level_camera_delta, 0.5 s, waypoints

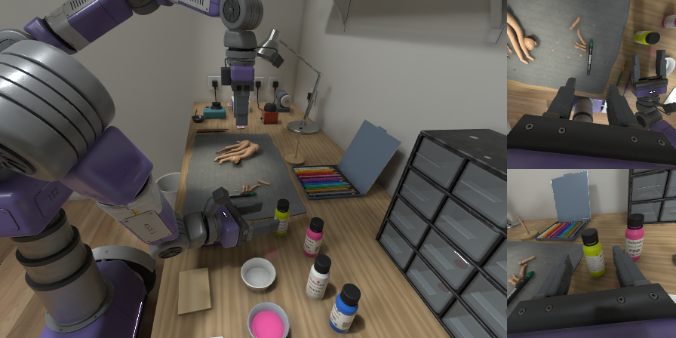R 43 388 440, 86 17 48, 48 0 -88, 64. L -24 202 597, 0 100 0, 15 0 -99, 49. Camera 464, 2 51 86, 100 -4 0

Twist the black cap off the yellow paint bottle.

R545526523500500500494 L500500500
